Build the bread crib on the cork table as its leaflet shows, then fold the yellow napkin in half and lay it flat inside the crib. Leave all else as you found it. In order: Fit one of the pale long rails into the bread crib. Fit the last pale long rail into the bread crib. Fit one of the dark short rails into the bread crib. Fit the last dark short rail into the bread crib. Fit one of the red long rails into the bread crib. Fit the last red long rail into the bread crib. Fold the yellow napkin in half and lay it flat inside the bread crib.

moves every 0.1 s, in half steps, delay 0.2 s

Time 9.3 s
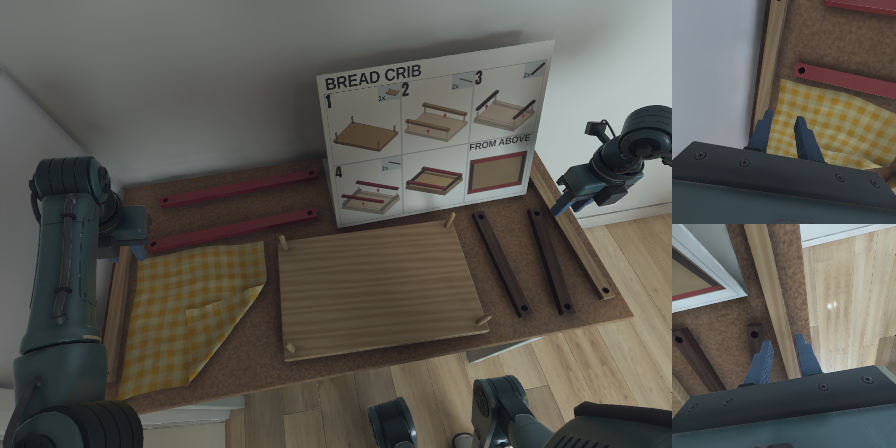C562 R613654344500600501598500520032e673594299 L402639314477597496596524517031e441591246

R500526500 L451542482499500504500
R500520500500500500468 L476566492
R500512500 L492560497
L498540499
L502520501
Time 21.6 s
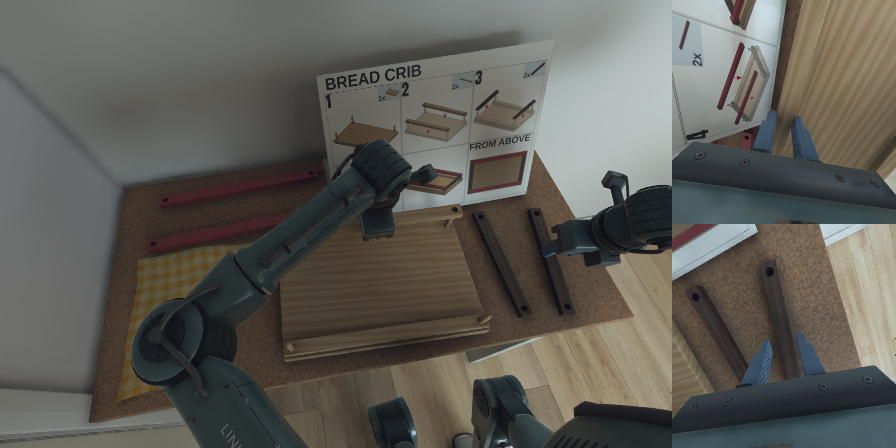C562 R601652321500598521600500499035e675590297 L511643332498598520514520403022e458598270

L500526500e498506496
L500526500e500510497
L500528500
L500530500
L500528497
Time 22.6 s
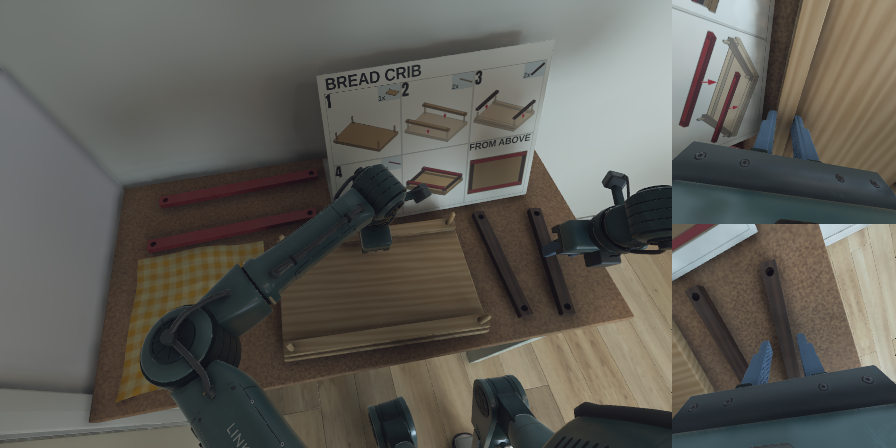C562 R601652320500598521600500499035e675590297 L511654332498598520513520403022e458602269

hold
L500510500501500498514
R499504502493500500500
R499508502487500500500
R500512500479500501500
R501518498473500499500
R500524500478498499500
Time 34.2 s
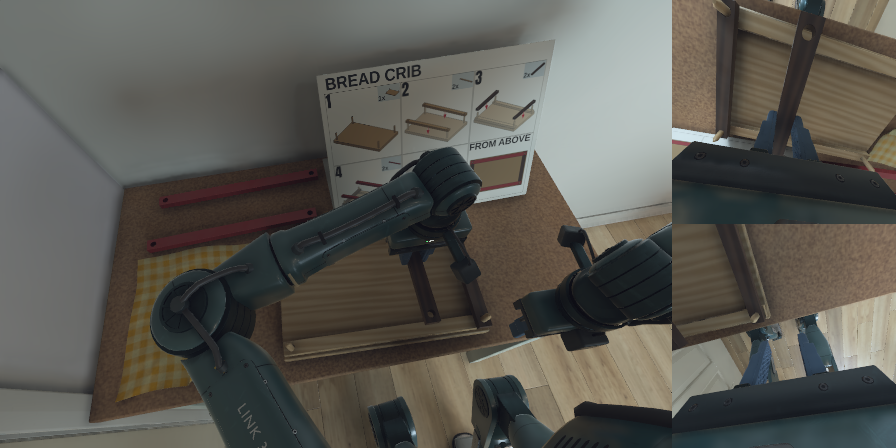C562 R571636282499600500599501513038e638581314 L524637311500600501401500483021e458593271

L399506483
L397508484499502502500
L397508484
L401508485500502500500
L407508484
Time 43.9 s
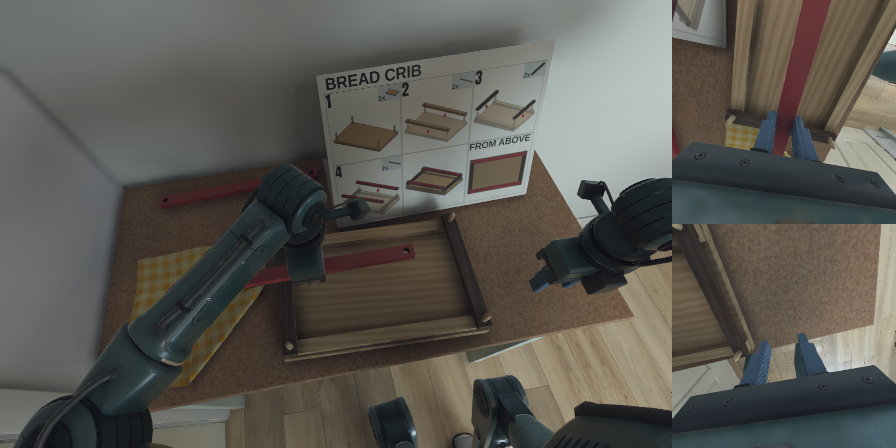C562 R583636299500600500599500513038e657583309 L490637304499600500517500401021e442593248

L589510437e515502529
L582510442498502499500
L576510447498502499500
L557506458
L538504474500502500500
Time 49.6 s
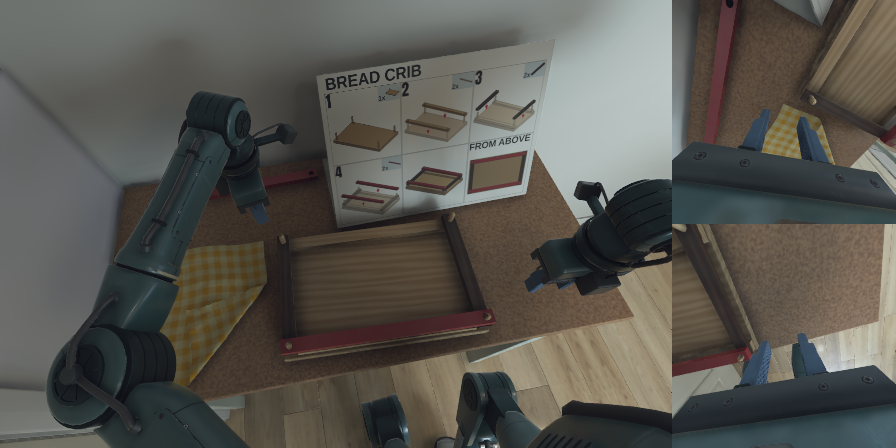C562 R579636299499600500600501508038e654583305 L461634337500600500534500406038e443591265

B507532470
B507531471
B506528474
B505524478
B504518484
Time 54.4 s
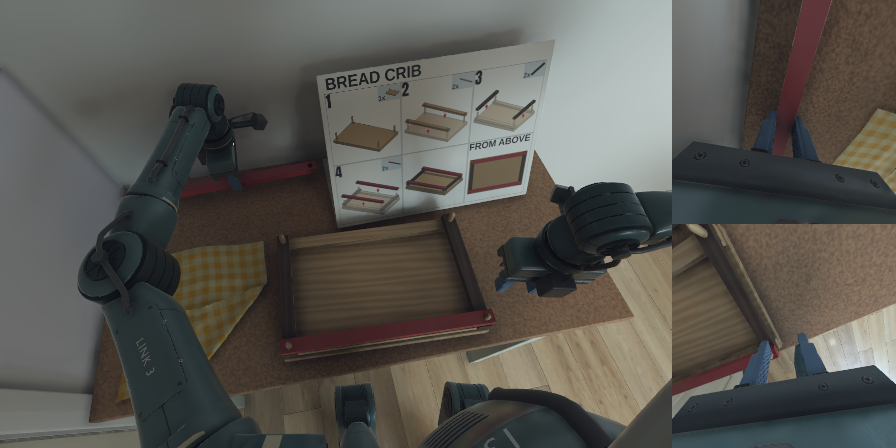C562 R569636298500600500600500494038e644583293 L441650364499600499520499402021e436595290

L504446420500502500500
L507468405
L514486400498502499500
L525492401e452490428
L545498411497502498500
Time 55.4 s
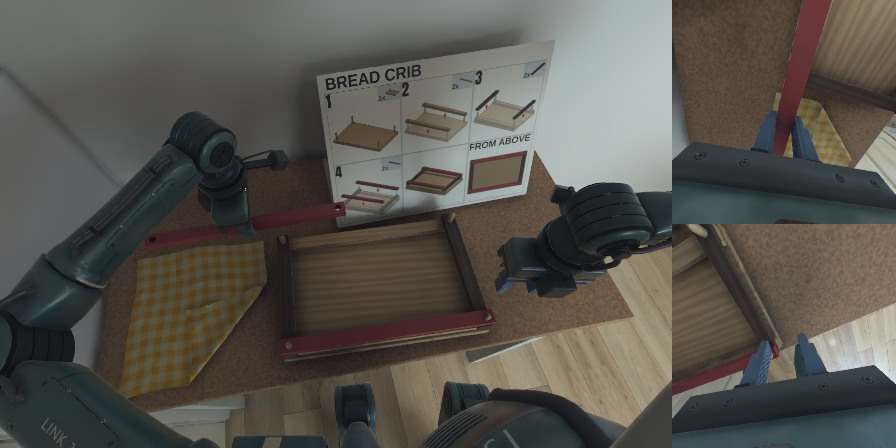C562 R569636298500600500600500494038e644583293 L463637328499600500517500401021e418592269

L604508509500502500500
L603506511500504500500
L600506511e558506559
L600506511e560500556
L593506511501502498500
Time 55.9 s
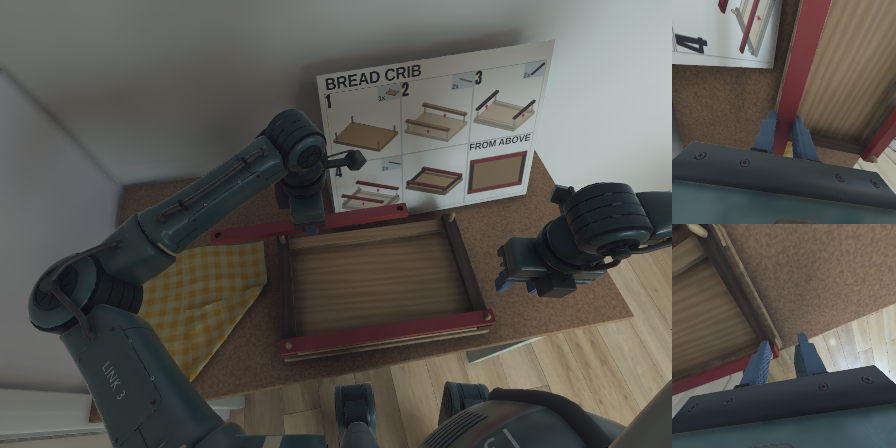C562 R569636298500600500600500494038e644583294 L491639330499600499515500401021e432595286

L587506509
L565504507
L542502504500502500500
L520502503
hold
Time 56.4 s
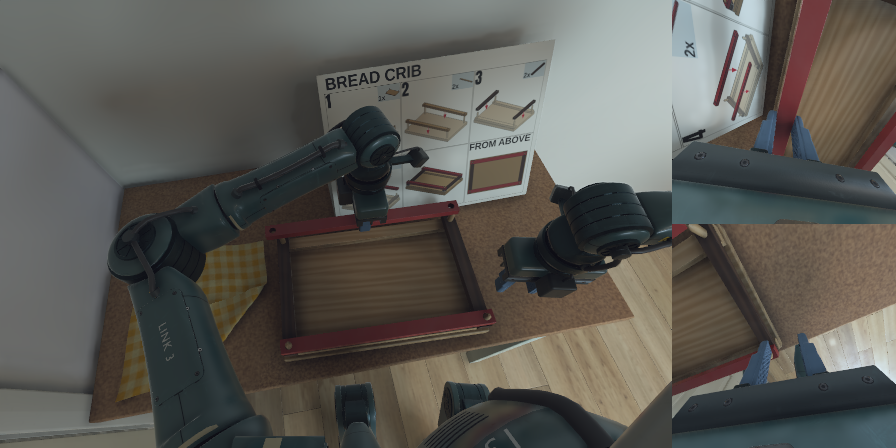C562 R569636298500600500600500494038e644583293 L511640332499600500513500401021e446596296

hold
hold
L501502498501500498500
L501506498
L500508500
L500510500
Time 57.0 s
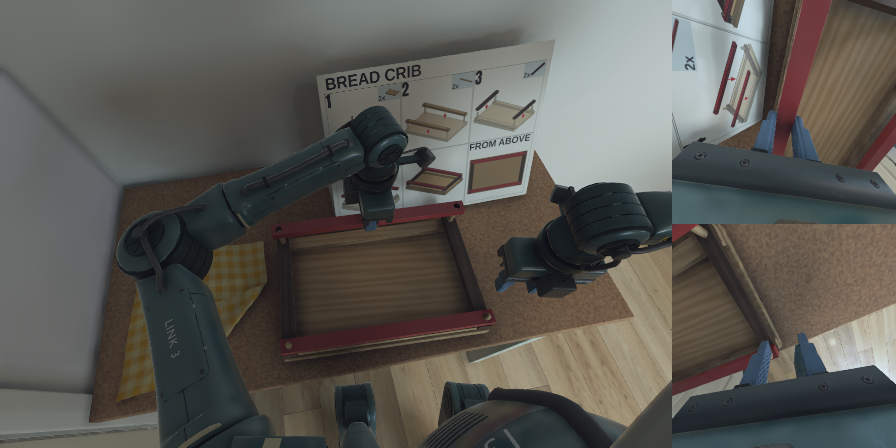C562 R569636298500600500600500494038e644583293 L512641332500600500513500401021e447597297

L500510500
L500512500
L500514500
L500516500
L500520500
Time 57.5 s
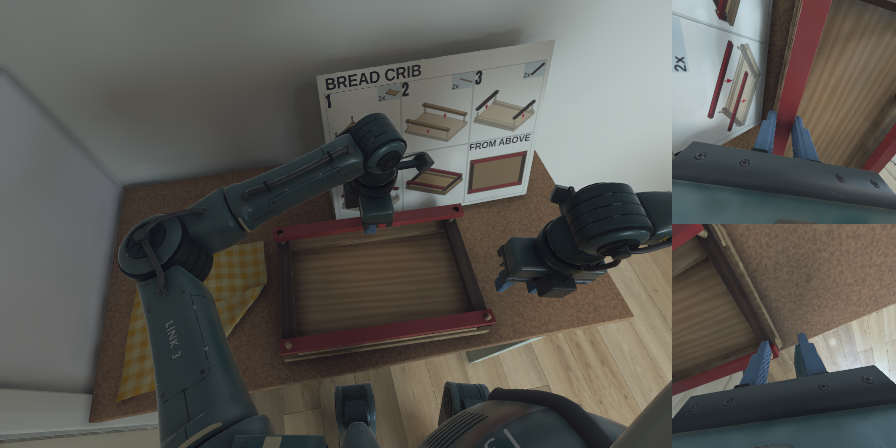C562 R569636298500600500600500494038e644583293 L512644332500600500513500401021e447598296

L500522500
L500518500
L500512500
hold
hold
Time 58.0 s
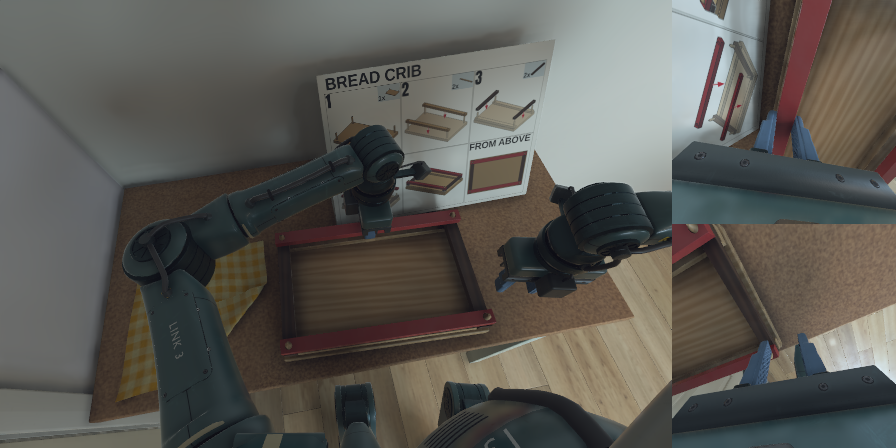C562 R569636298500600500600500494038e644583293 L512649332499600500513500401021e447600296

L500502500500500500514
hold
hold
hold
L500498500
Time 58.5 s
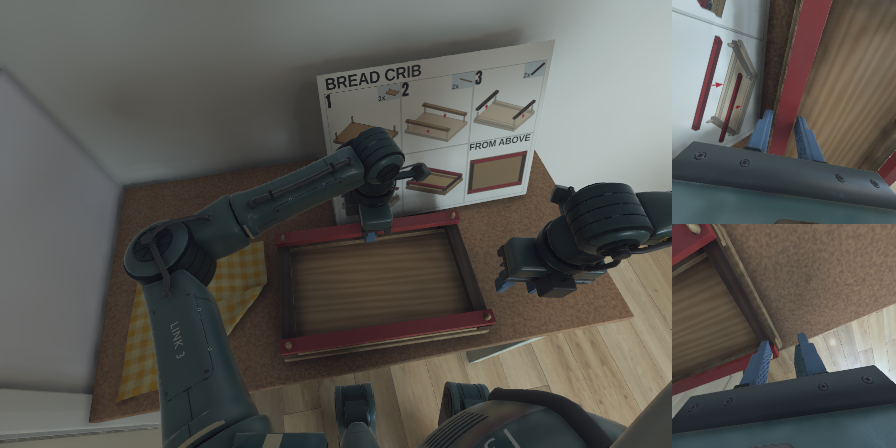C562 R569636298500600500600500494038e644583293 L512649332499600500513500401035e447600296

R497500500499508502500 L500482500
R493500502496516502500 L500466500
R491498506493526502500 L502456501500492500503
R488498506492532504500 L505458504500484500500
R488500506491534506500 L505472504500474500500
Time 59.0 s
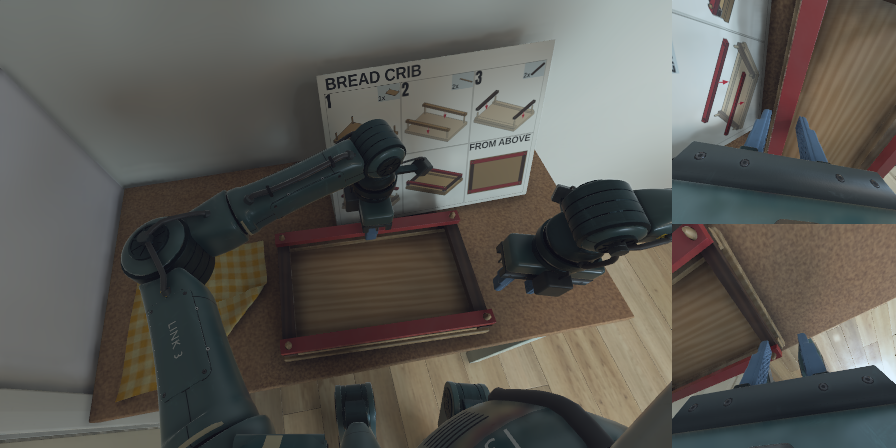C562 R568635299498600497598501483038e643583294 L512643332499600500516501401036e447598296

R489500504491534506500 L505486504500466500500
R488498506491534506500 L505496504500464500500
R487498507492534504500 L505496504500464500500
R486498505492534504500 L505496504500462500500e505494504
R486498505491536506500 L505496504500462500500
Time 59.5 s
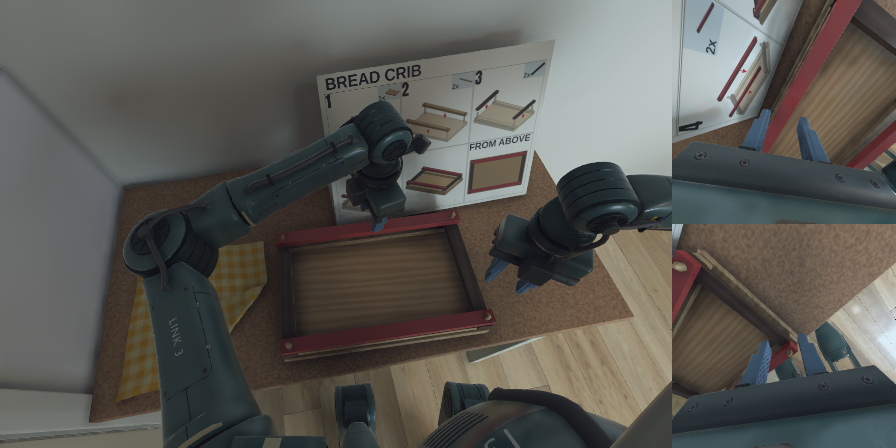C562 R564635300491599491588503452038e643585294 L513639333499600500544501410038e449597298

R488498506491536506500 L505498504500462500500
R487498507491534506500 L505498504500464500500
R487498507494534505500 L505496504500464500500
R487498507494534505500e504498498 L505496504500462500500
R485498506492534507500e505500496 L506496505500462500500
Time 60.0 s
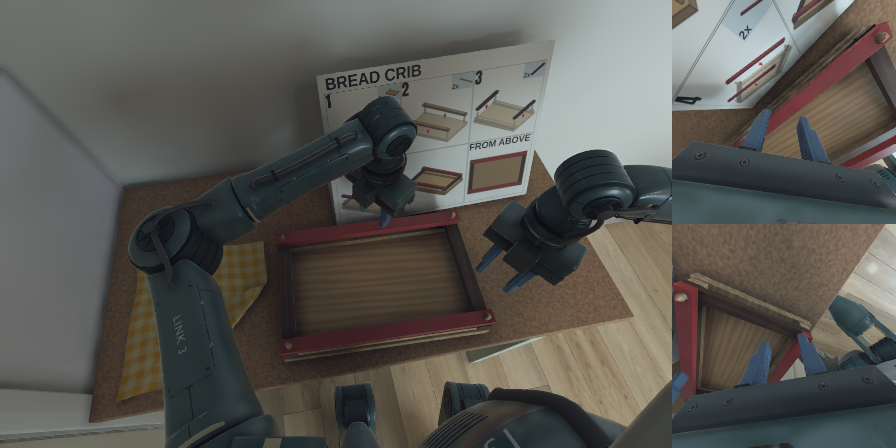C562 R560635302483598487567502426038e643586294 L515638334499600500573501431038e450596299

R485498506494534508500e509502494 L506496505500464500500
R487500507497534508500 L506496505500464500500
R486498509498534509500 L504496505500464500500
R486496509500534510500 L504496505500462500500
R487498510499534512500 L505496504500462500500
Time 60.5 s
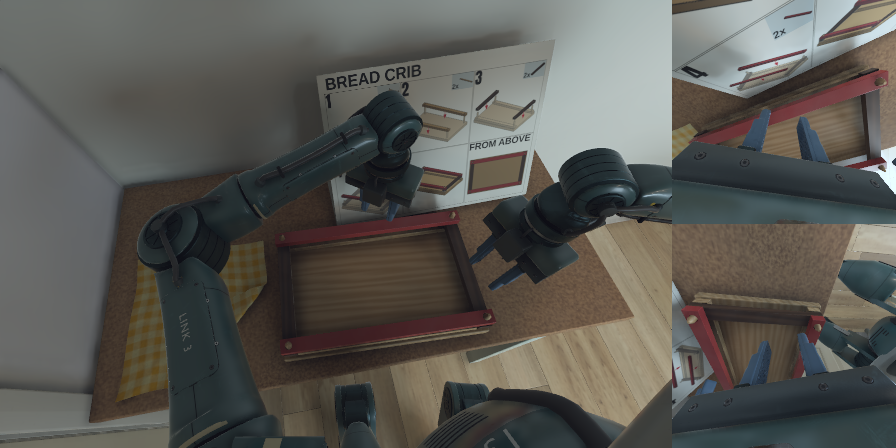C562 R557634304472595490539502408038e645586293 L516637336499600500592501461038e452596299

R487498510499534512500 L505496504500464500500
R486498509500534510500 L506496505500464500500
R486498509498534509500 L506496505500462500500
R486498512498534509500 L505496504500462500500
R486498512500534510500 L505496504500464500500e505488504
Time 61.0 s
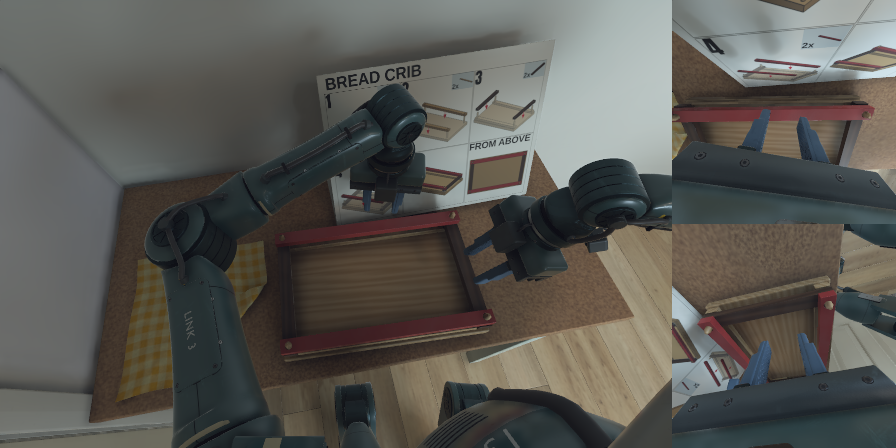C562 R553634307461592500507503400038e648588291 L518636337499600500600501496038e454597300

R487498510500534510500 L505496504500464500500e502474504
R490498510499534512500 L506496505500462500500
R487498510499532512500 L505496504500464500500
R490498510500528507500 L505498504500470500500
R492498507499522504500 L503498502500478500500e503494502
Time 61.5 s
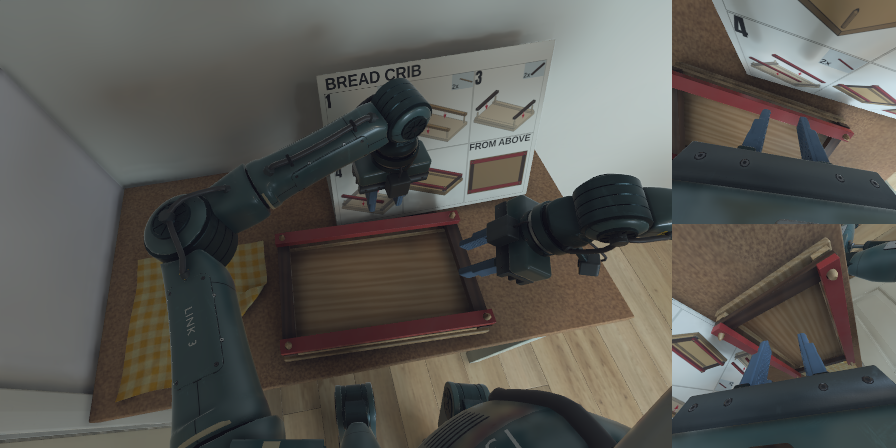C562 R549633310454588513475501403038e649589290 L519635338499600500595501531038e455594301

L502498501500488500500
hold
R500500500500500500500
R500500500
B500500501
B500499508
B500497520
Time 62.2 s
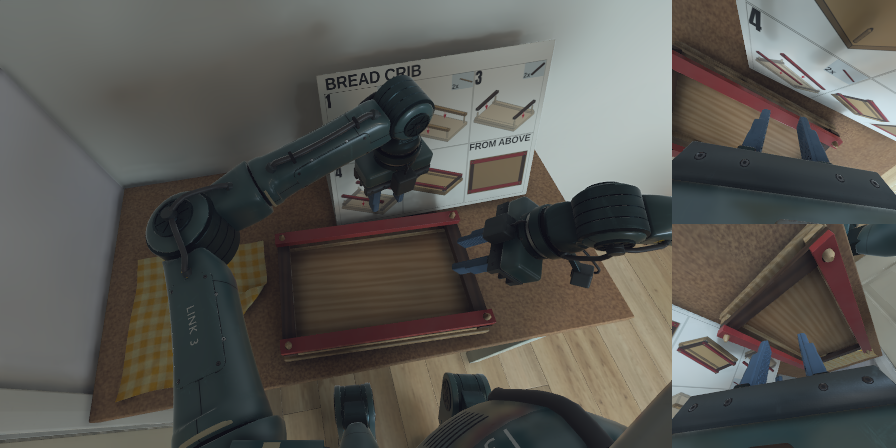C562 R548633311453587517465500406038e648590290 L519634338499600500591501541038e456593301

B499495535
B499493548
B500492559
B500491566
B499490571
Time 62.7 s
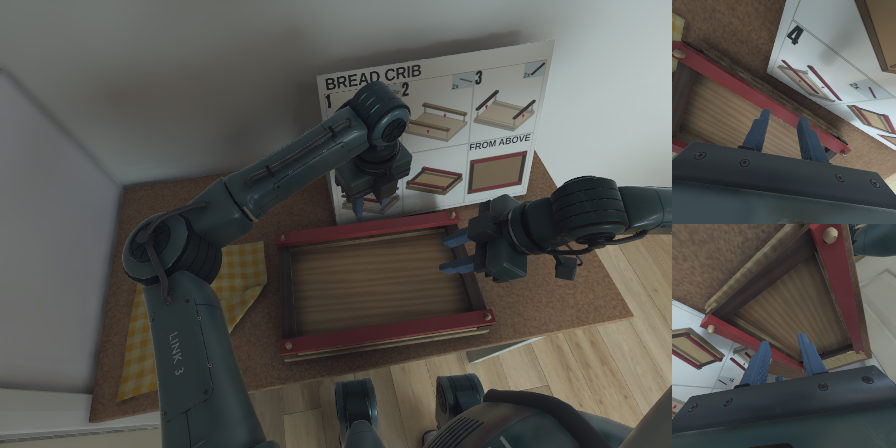C562 R539633311452587512477500403038e639590305 L507634334499600500586501552038e447593288

B499490571
B500490569
B500491565
B500492557
B499494546
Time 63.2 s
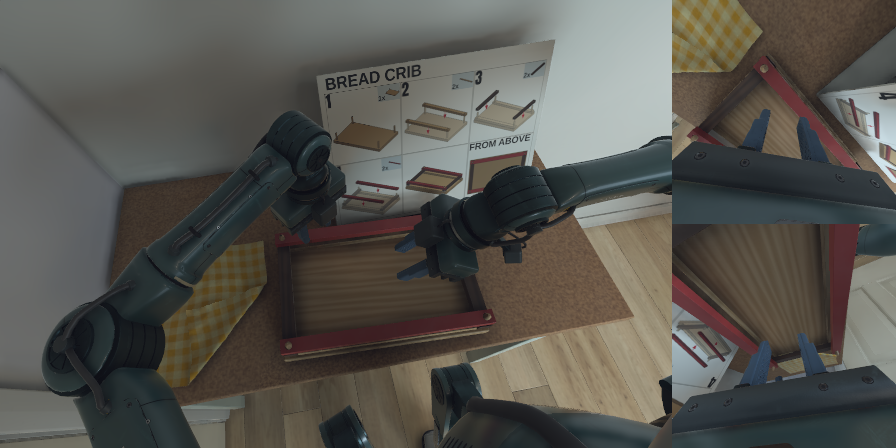C562 R520633307450587498503500400038e618590328 L483634322500600500569500572038e437593261

B499496534
B500498519
hold
hold
hold
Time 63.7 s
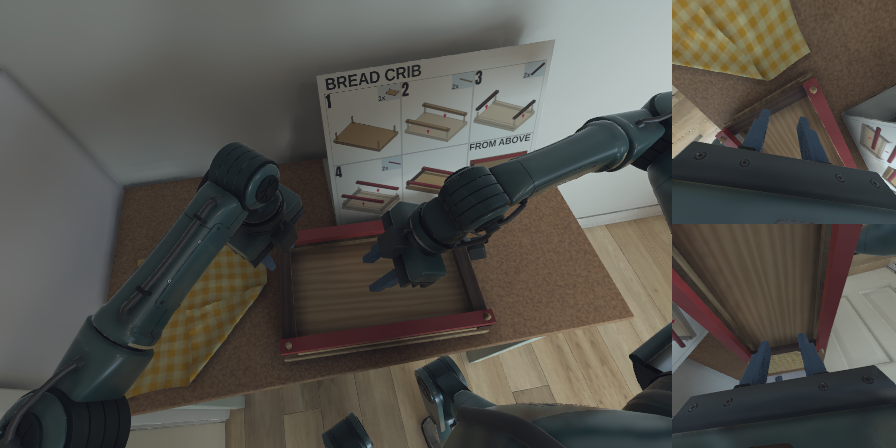C562 R511633303451587492517500401038e608590335 L472634312500600500559500581038e435593249

hold
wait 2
Re500498500 L500502500e500498500
R500502500e500494500 Le500494497
Re501492498 Le500492497
Re501490498 Le500490497
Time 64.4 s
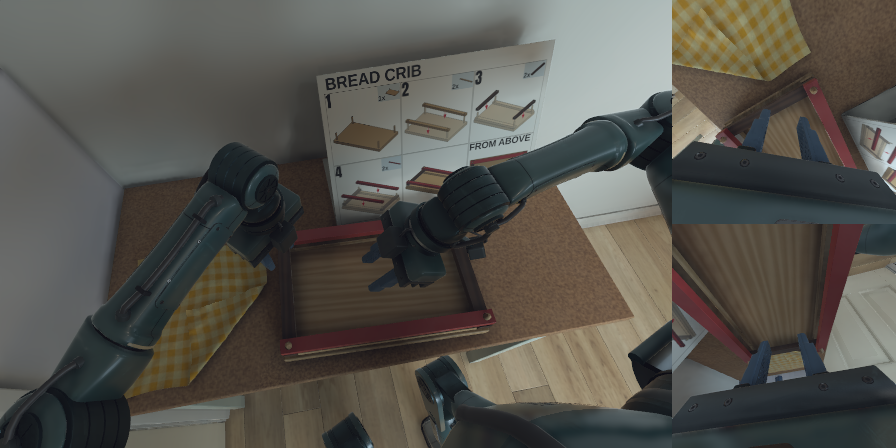C562 R511633303451587492517500401038e608589335 L472634313500600500559501581038e435592249

Re501488498 Le500488497
Re501486498 Le500484497
Re501484498 Le500482497
Re501484498 Le501482496
Re501482496 Le501480496
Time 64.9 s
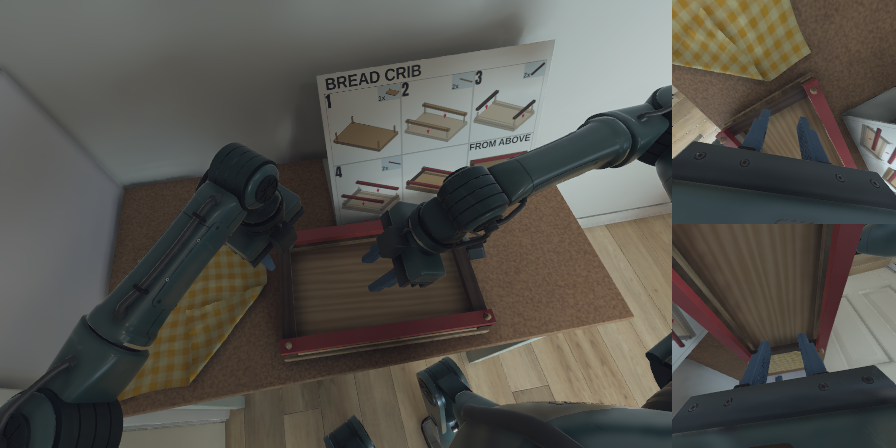C562 R511633303451587492517500401038e608585335 L472634313499600500559501581038e435588248

Re501480496 Le502478497
Re501478496 Le502478497
Re501478496 Le502476497
Re501478496 Le502476497
R501500498e501478496 Le504476498
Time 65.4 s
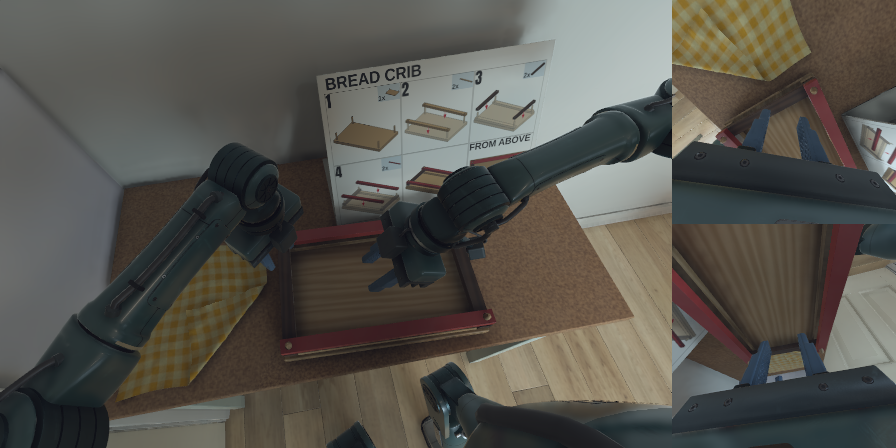C562 R511633304451587492517500401038e608580334 L472634313499600499559501581038e436582247

Re499480494 Le504478498
Re499480494 Le504478498
R500500500e499480494 Le504478498
Re499480494 Le504478498
Re498482496 L500498500e504480498
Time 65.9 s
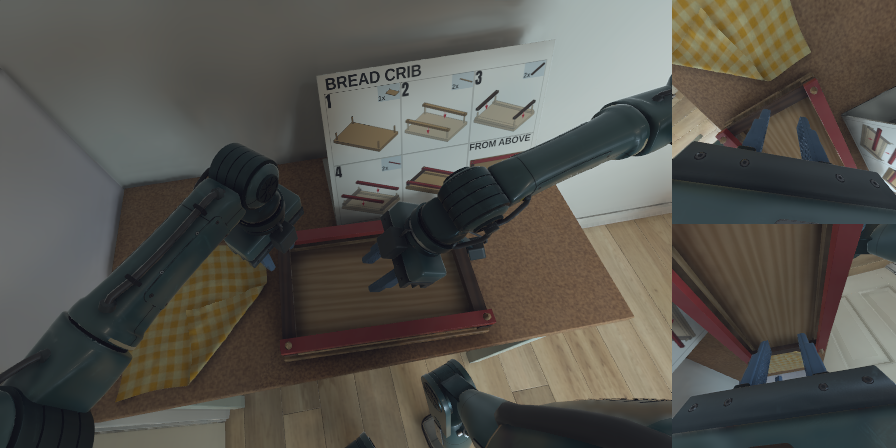C562 R511633303451587492517500401038e608574332 L472634313499600499559501581038e437576247

Re498484496 Le504484498
R500498500e500486497 Le504486498
Re500490497 Le503488500
Re500492497 Le503490500
R500498500
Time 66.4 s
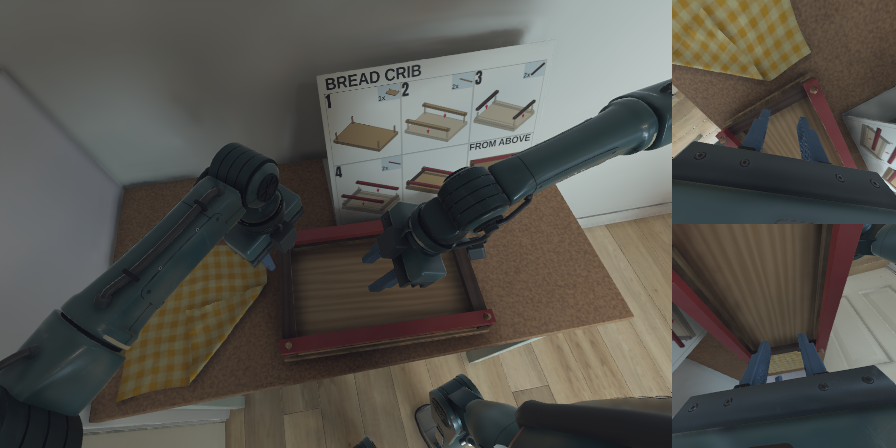C562 R511633303451587492517500401038e608570331 L472634313499600499559501581038e438572247

hold
hold
hold
R485500503 L486500495502502501489
R464500508 L468502486503508502500
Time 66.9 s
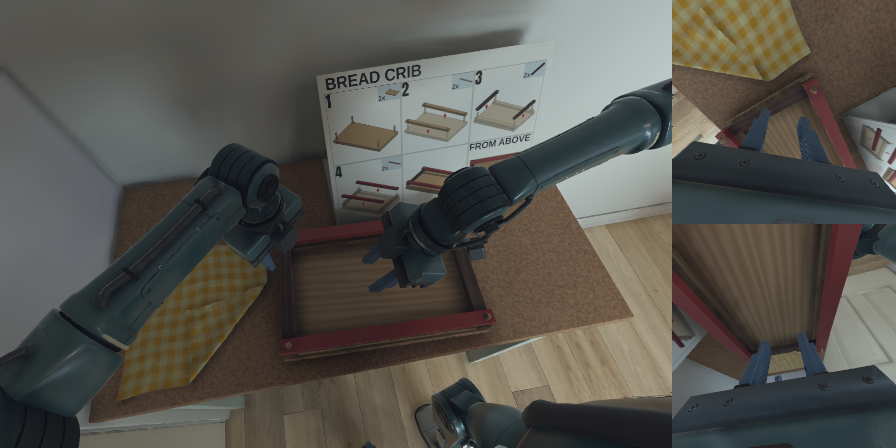C562 R511633303451587492517500401038e608570331 L472634313499600499559501581038e439571246

R437502513 L441508475506514505500
R417502517 L422510468508518509500
R403502521 L409512461510520510500e459484436
R399502523 L405512460510520510500
R397502522 L402512460510522510500
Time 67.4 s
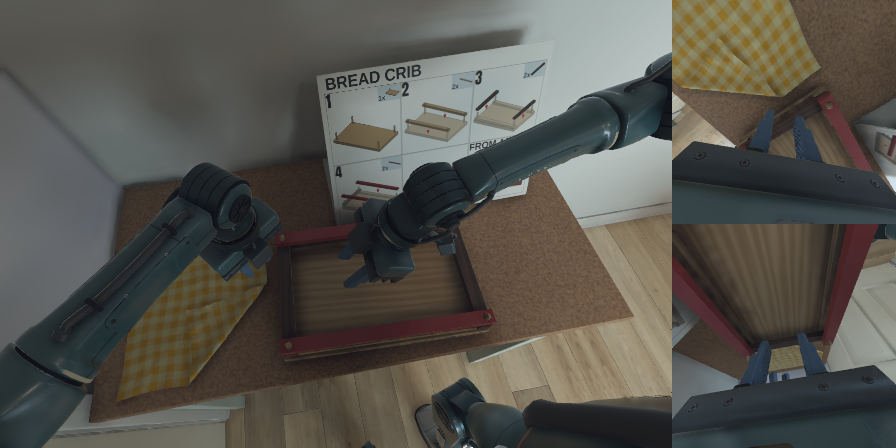C562 R493634307451587492517500401038e591571331 L456637305494600506569500572027e430569234

R397504522 L408520459510522510500
R402502523 L423538466510518507500
R410502522 L441554475506512505500
R432502516500502503500 L467552487503506502500
R456502512 L488540496
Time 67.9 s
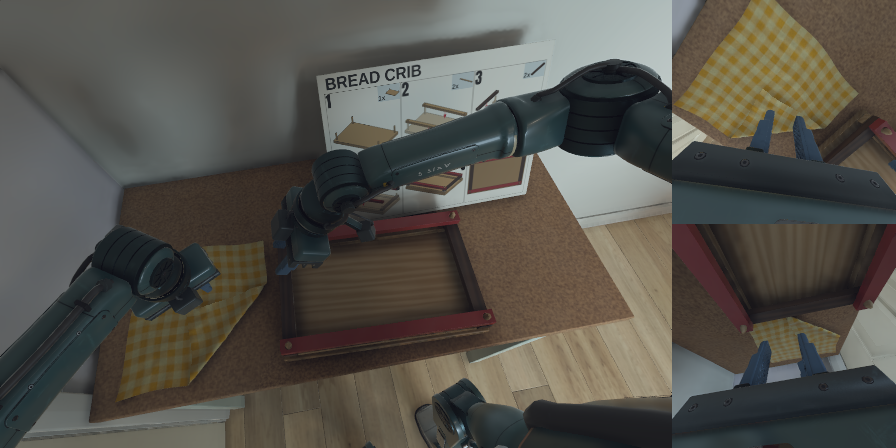C562 R468634313451587491517499401038e566572325 L434643296488598516580500559027e424569217

R481502505502500501500 L500522500
hold
R500500500 L500500500
hold
L500500500
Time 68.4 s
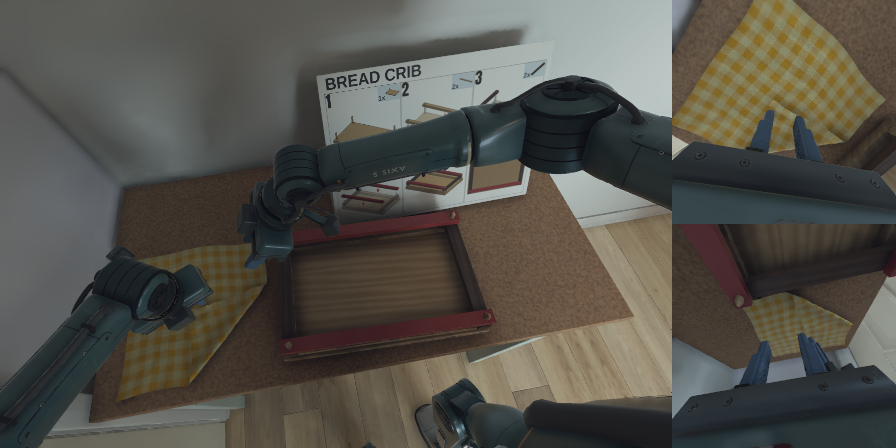C562 R460635315450586492516500401038e561572322 L431651295488598517581500558027e425571217

L501510498502500501500e499496502
L505520496502502501500
L506528495502502501500
L508532493500502503500
L505530496
L503522500
